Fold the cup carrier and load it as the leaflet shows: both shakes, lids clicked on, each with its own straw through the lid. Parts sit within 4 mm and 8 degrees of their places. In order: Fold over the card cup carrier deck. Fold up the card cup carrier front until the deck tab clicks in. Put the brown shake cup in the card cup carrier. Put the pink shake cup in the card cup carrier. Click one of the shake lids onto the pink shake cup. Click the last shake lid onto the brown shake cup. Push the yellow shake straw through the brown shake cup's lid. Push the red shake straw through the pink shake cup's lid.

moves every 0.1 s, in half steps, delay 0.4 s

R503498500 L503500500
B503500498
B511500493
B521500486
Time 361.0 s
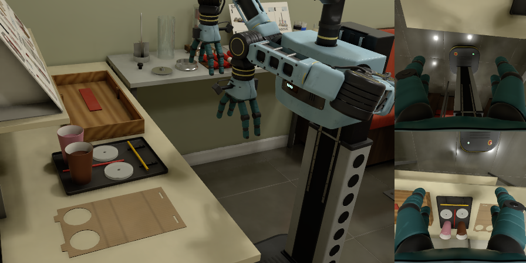C527 R514610580500600500550500413112t519434631i519566631m481566631r481434631e539554652 L537628511500600499450500587112t519566631i519434631m481434631r481566631e594584462

B531500479
B539500473
R496502498 B546500468
B550500465
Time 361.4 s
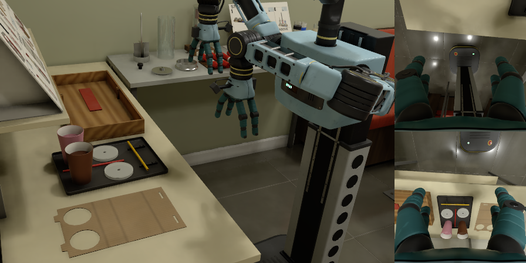C527 R514610580500600500549500413112t519434631i519566631m481566631r481434631e538554652 L535628511500600499451500587112t519566631i519434631m481434631r481566631e591584461

B552500464
B552500464
B551500465
B546500468
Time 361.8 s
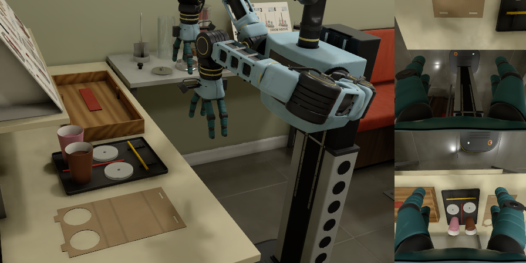C527 R499610580500600500542500409112t519434631i519566631m481566631r481434631e530554650 L516628510500600500458500591112t519566631i519434631m481434631r481566631e568584455

B540500472
B532500478
B522500485
B512500492
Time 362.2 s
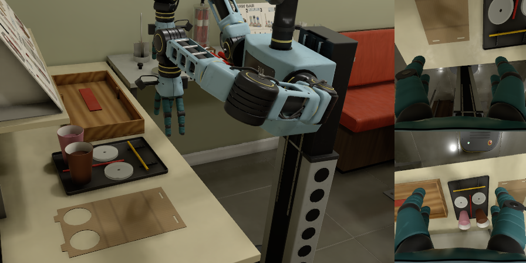C527 R478610582500600500531500405112t519434631i519566631m481566631r481434631e519554648 L486628510500600500469500595112t519566631i519434631m481434631r481566631e535584450

hold
hold
hold
L499500498
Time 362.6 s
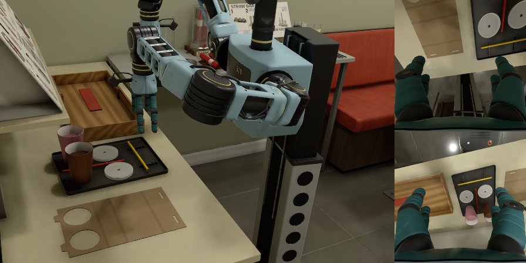C527 R468610584501600500525500403112t519434631i519566631m481566631r481434631e512554648 L472628512500600500475501597112t519566631i519434631m481434631r481566631e514583449

hold
hold
hold
hold
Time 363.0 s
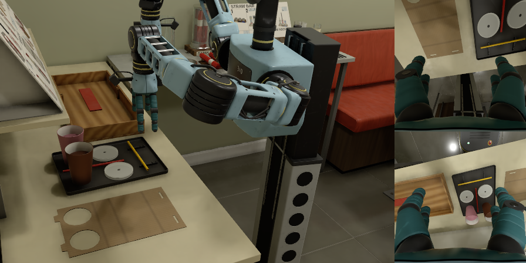C527 R469610584500600500525500403112t519434631i519566631m481566631r481434631e511554648 L472628513500600500475500597112t519566631i519434631m481434631r481566631e513583449

hold
hold
hold
hold
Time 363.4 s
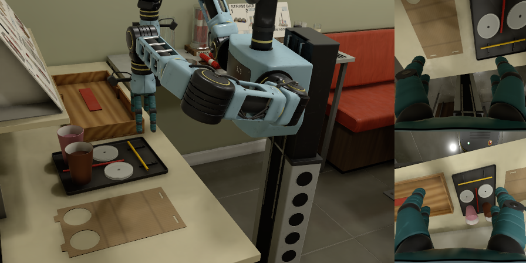C527 R468610584500600500525500403112t519434631i519566631m481566631r481434631e511554648 L471628513500600500475500597112t519566631i519434631m481434631r481566631e513584450

hold
hold
hold
hold
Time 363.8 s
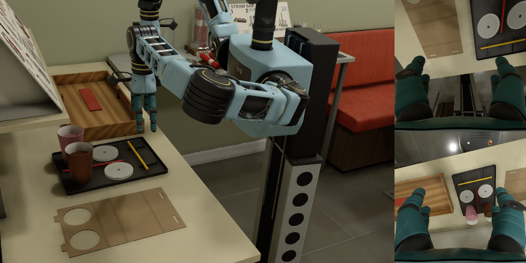C527 R468610584500600500525500403112t519434631i519566631m481566631r481434631e511554648 L471628513500600500475500597112t519566631i519434631m481434631r481566631e513584449

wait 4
R502508496486496496500t500512500i500488500m500488500r500512500
R501516492473490489500
R501522489463486484500t500511500i500489500m500489500r500511500
R498522488460486484500t500510499i500490499m500490499r500510499
R500520487459488488500t500511500i500490500m500490500r500510500
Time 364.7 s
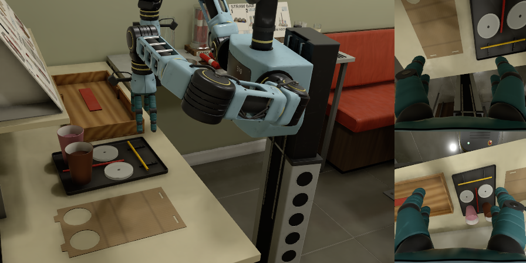C527 R468610584500600500525500403112t519434631i519566631m481566631r481434631e511554648 L471628513500600500475500597112t519566631i519434631m481434631r481566631e513584449

R500516484457490489500t500511500i500489500m500489500r500511500
R499514483457490492500t500512500i500489500m500489500r500511500
R497514484457490492500t500511500i500489500m500489500r500511500
R496512483456492495500t500512500i500489500m500489500r500511500
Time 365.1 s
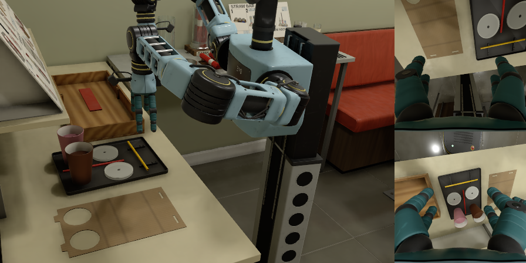C527 R468614582511597478531476408085t519450631i519551631m481551631r481449631e508562654 L471628513500600500475500597112t519566631i519434631m481434631r481566631e513584449

R493510482456494497500t500512500i500489500m500489500r500511500
R493508482456496497500t500512500i500488500m500488500r500512500
R492506484455498499500t500506500i500488500m500488500r500512500 L503502497t500494500i500506500m500506500r500494500
R489506483456500500500t500506500i500493500m500493500r500507500 L500520487500498500500t500488500i500512500m500512500r500488500
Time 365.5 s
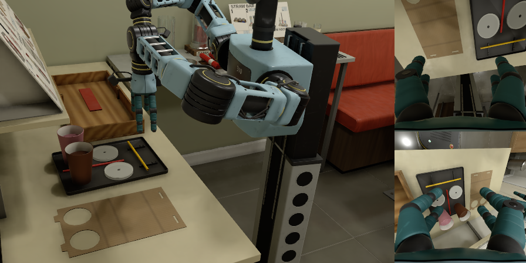C527 R467616579517588456535453419061t519463631i519540631m481540631r481460631e507573661 L471628513500600500475500597112t519566631i519434631m481434631r481566631e513584449

R489504483454502502500i500494500m500494500r500506500 L496542477500496500500t500488500i500512500m500512500r500488500
R486504483456504503500t500504499i500494498m500494498r500506498 L493558467500494500500t500489500i500511500m500511500r500489500
R484504484456508503500t500511496i500483494m500483494r500517494 L493564464500494500500t500489500i500511500m500511500r500489500
R481504487457510505500t500501500i500498500m500498500r500502500 L493566464500494500500t500489495i500511497m500511497r500489497
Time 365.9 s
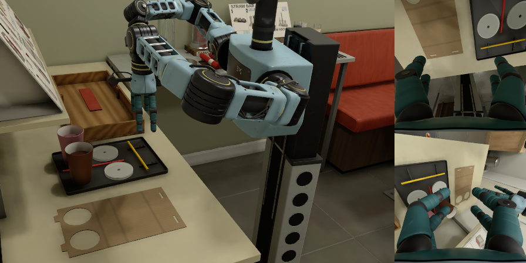C527 R465618575521573434536432436035t519476631i519527632m481527632r481473632e507586666 L471628513500600500475500597112t519565631i519435631m481435631r481565631e513584449

R480504488455512506500t500498501 L493566464500494500500t500489489i500511492m500511492r500489492
R478504490457514507500 L490564464500494500500t500483482i500513486m500513486r500487486
R477506491458516506500 L486562462501494502500t500486485i500516483m500516483r500484483
R477508491460518505500e514540501 L481560461501494502500t500490490i500513486m500513486r500487486
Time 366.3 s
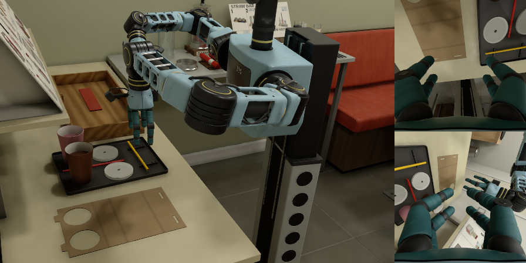C527 R462618572518549415536416459014t519484629i519515629m481515629r481485629e509597669 L469639507500600500472500596081t519548631i519451631m481451631r481549631e514588446

R474512491463522505500e517538502 L475556458500494503500t500497499i500507497m500507497r500492497
R472514492463524505500e516540500 L471552456498494501500t500499499i500503497m500503497r500497497
R472518495463526505500 L467550457t500495497i500508497m500508497r500492497
R472522495466528503500 L463544455498496501500t500488493i500518490m500518490r500482490
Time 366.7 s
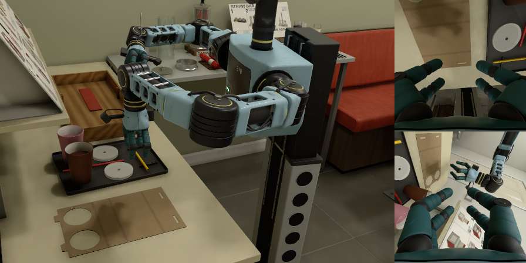C527 R457619570508524403536409480023t519480631i519519631m481519631r481481631e512608671 L467651501501600500468500595045t519529614i519468617m481468617r481532617e516594443

R471526493467530501500 L457540455500496500500t500498499i500502498m500502498r500498498
R471532490470534499500 L454536455501496502500t500504501i500495500m500495500r500506500
R473540486472536497500 L452534454500496503500
R476548481476538494500 L452532454500496503500t500504501i500494501m500494501r500506501
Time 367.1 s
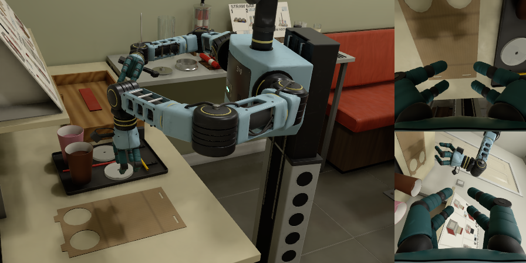C527 R452621568496504400537407495023t519480631i519520631m481520631r481480631e515616671 L462659494501600500465500594036t519526612i519474613m481474613r481526613e517598441

R479556475480538491500 L452530454498494501500
R483566467481538487500 L453532456
R491576455486538483500 L451532457500496503500
R504582439492534478500 L453536459500496503500
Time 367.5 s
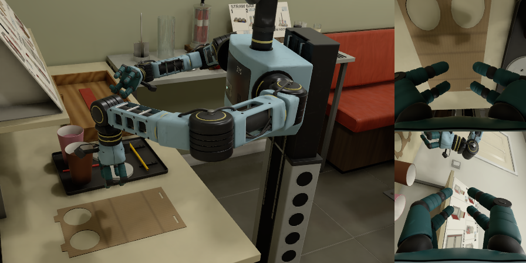C527 R445627567473482405537407507023t519480631i519520631m481520631r481480631e520632667 L452667485501600500463500593034t519526610i519475611m481475611r481525611e516602442

R518584422497530474500 L455538459500494503500
R534578409501522473500 L462546464
R544568400504512473500 L467552470
R555554397507502474500 L478554477
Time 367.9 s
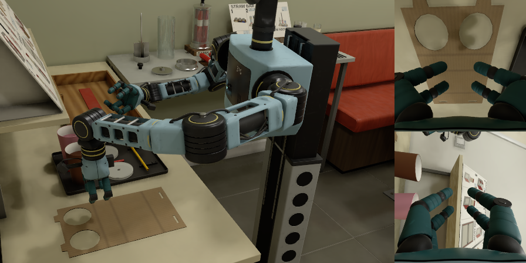C527 R441638562453475415533406509023t519480631i519520631m481520631r481480631e527650656 L444673478501600500461500592036t519526611i519474611m481474611r481526611e512605446

R561540395509496477500 L486550486
R568526394507490481500 L494532492
R573514394507484484500 L499516498
R579500398505480488500
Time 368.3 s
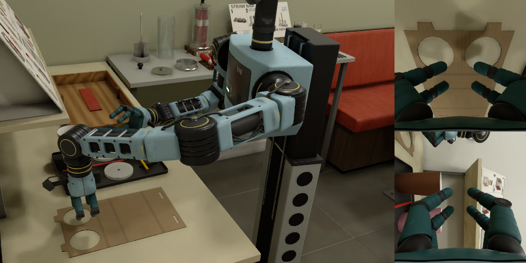C527 R446654544437485424517402506023t519480631i519520631m481520631r481480631e535662642 L436682470501600501458500591037t519526611i519474611m481474611r481526611e509610451

R581492401505478491500
R581488406505476493500
R576492416505476496500
R553514442503482497500
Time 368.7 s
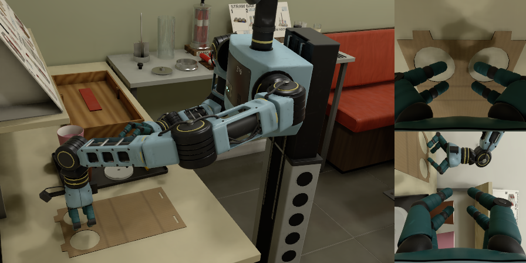C527 R458658524440495420505400502023t519480631i519520631m481520631r481480631e534667633 L435688469500600500458500591037t519526611i519474611m481474611r481526611e507614453

R531536469502488499500
R514536488
hold
hold
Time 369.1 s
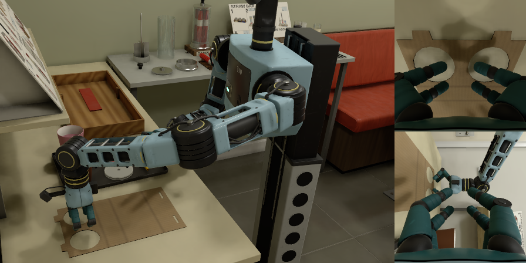C527 R472657508451499413501400500023t519480631i519520631m481520631r481480631e529669626 L435688469500600500458500591037t519526611i519474611m481474611r481526611e507614453

hold
hold
hold
hold
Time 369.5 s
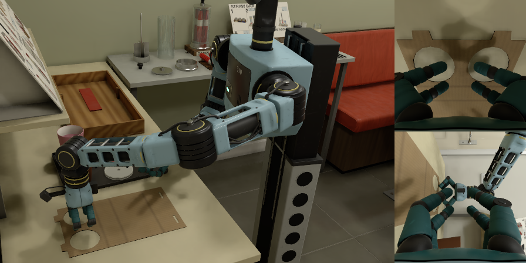C527 R475662505454500411500400500023t519480631i519520631m481520631r481480631e529670624 L435688469500600500458500591037t519526611i519474611m481474611r481526611e507614453

R503498503 L504496502
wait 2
R501498502
L501498502
hold
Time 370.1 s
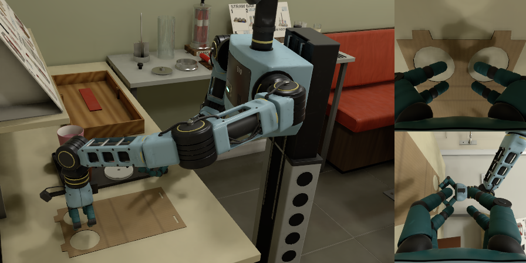C527 R475662505454500411500400500023t519480631i519520631m481520631r481480631e529669624 L435688469500600500458500591037t519526611i519474611m481474611r481526611e507614453

L501500502
L500510503
L497522503
L497530503
L500532503
L501526502
L501522502
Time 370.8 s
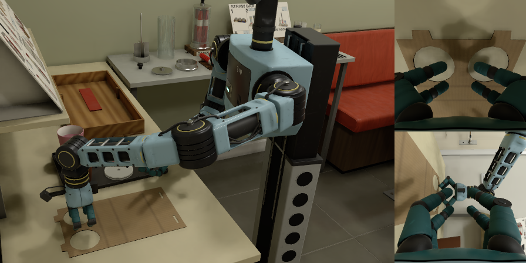C527 R475662505454500411500400500023t519480631i519520631m481520631r481480631e529669625 L435688469500600500458500591037t519526611i519474611m481474611r481526611e507614453

L503518500
L503512500t500496499i500504499m500504499r500496499
L503508500
L503506500t500496499i500504499m500504499r500496499
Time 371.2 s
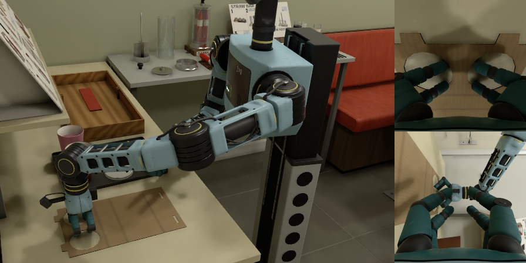C527 R475662505454500411500400500023t519480631i519520631m481520631r481480631e529669625 L434693469500600500458500591036t519526611i519474610m481474611r481526611e506616456

Lt500495500i500505500m500505500r500495500
Lt500495500i500505500m500505500r500495500
Lt500499499i500501499m500501499r500499499
L503504500t500498497i500504497m500504497r500496497
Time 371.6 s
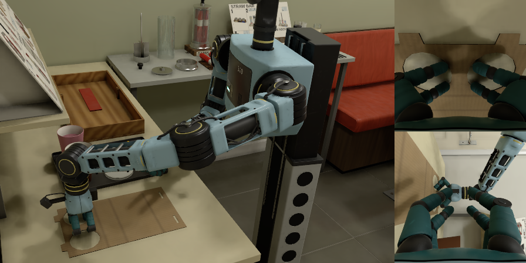C527 R475662505454500411500400500023t519480631i519520631m481520631r481480631e529669625 L434694470500600500458500591031t519524609i519476609m481476609r481524609e506617456

Lt500497497i500505496m500505496r500495496
Lm500505497
Li500505498m500505498r500495498
Lt500497499
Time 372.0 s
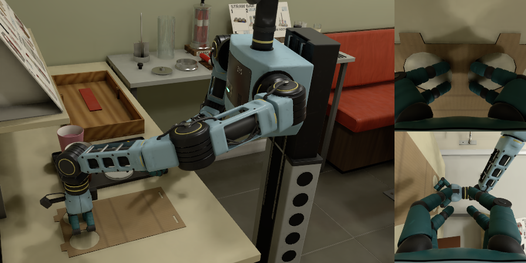C527 R475662505454500411500400500023t519480631i519520631m481520631r481480631e529669625 L434693470500600500458500591028t519522610i519477610m481478610r481522610e506617456

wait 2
L503488500
L504474499
L510456499500504500500
L517448499500510500500
L523448499500522500500
L527454498500534500500
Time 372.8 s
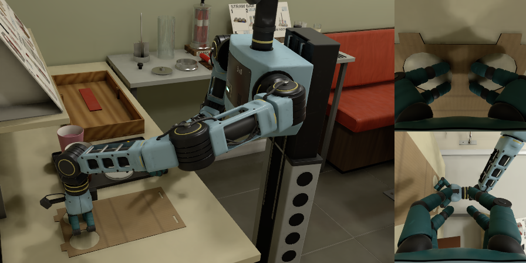C527 R475662505454500411500400500023t519480631i519520631m481520631r481480631e529669625 L434694470500600500458500591028t519522609i519478609m481478609r481522609e506617456

L530460498499540498500
L534462497500544497500
L537462498500544497500
L537460498502544499500
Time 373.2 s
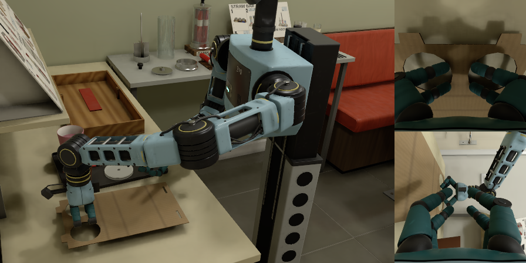C527 R475662505454500411500400500023t519480631i519520631m481520631r481480631e529669625 L436685469500600500464500593028t519522609i519478609m481478609r481522609e509612451

L537458498502544499500
L537460498502544499500
L537460498500544500500
L537462498499544498500
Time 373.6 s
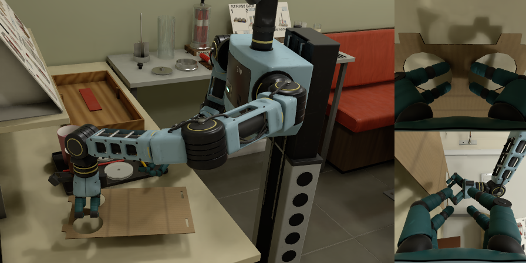C527 R475662505454500411500400500023t519480631i519520631m481520631r481480631e529669625 L442679469500600499489500599028t519522609i519478609m481478609r481522609e513609445

L536464499500544497500
R502498499 L534466503500542497500
R494498487 L533472511502534499500
R487500472 L531476518502522499500
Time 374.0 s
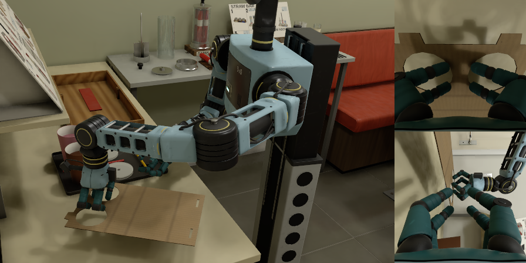C527 R475662505454500411500400500023t519480631i519520631m481520631r481480631e529669625 L447672468499600500514500599028t519522609i519478609m481478609r481522609e519605439

R481500461 L526484525
R478498455 L522492526499504498500
R479498460 L514498523
R483498467
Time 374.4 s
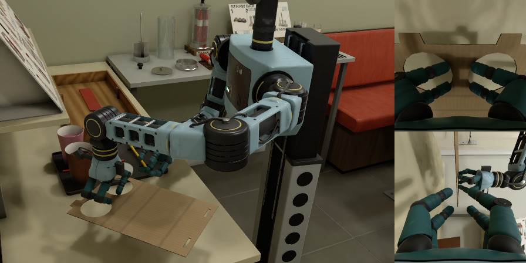C527 R474662504454500411500400500023t519480631i519520631m481520631r481480631e528670624 L454665468500600500542500591028t519522609i519478609m481478609r481522609e523603436

R490500482
hold
hold
R503498503t500505500i500495500m500495500r500505500
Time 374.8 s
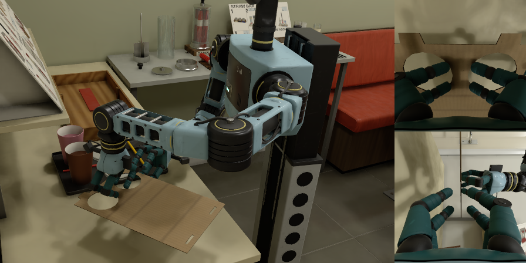C527 R470662496454500411500400500023t519480631i519520631m481520631r481480631e524671616 L458664472500600500546500589028t519522609i519478609m481478609r481522609e524602435

hold
Rt500505500i500495500m500495500r500505500
Rt500505500i500495500m500495500r500505500
Rt500505500i500495500m500495500r500505500
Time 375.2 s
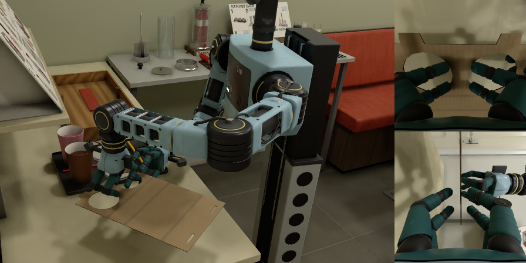C527 R469662494454500411500400500023t519480631i519520631m481520631r481480631e522671614 L458664473500600500546500589028t519522609i519478609m481478609r481522609e524602435

Rt500505500i500495500m500495500r500505500
Rt500505500i500495500m500495500r500505500
Rt500505500i500495500m500495500r500505500
Rt500505500i500495500m500495500r500505500
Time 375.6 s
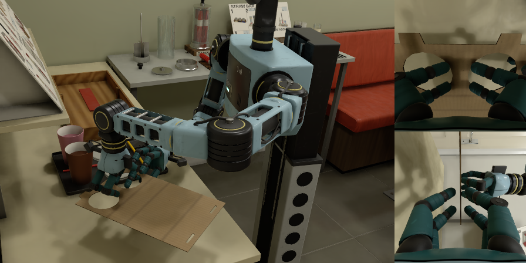C527 R469662494454500411500400500012t519486631i519514631m481514631r481486631e522671614 L458664473500600500546500589028t519522609i519478609m481478609r481522609e524602435

Rt500505498i500492497m500492497r500508497
Rt500515491i500476486m500477486r500523486
Rt500524483i500464472m500464472r500535473
Rt500526481i500462468m500462468r500537469
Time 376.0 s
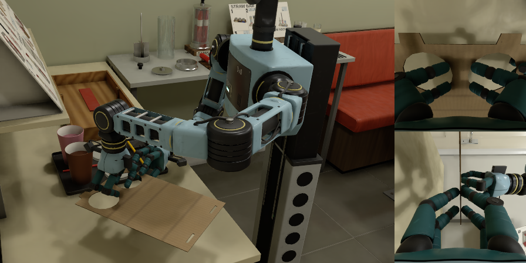C527 R469662494454500411500400500002t519491631i519510631m481510631r481491631e522671614 L458664473500600500546500589028t519522609i519478609m481478609r481522609e524602435

Rt500525483m500463469
Ri500463469 Lt500498499i500503499m500504498r500496498
Rr500536470 Lt500499499i500501499m500501499r500499499
Lt500501500i500499500m500499500r500501500
Lt500503501i500497501m500497501r500503501
Lt500504502i500496502m500496502r500504502
Lt500504503i500496503m500496503r500504503
Lm500497502r500503502
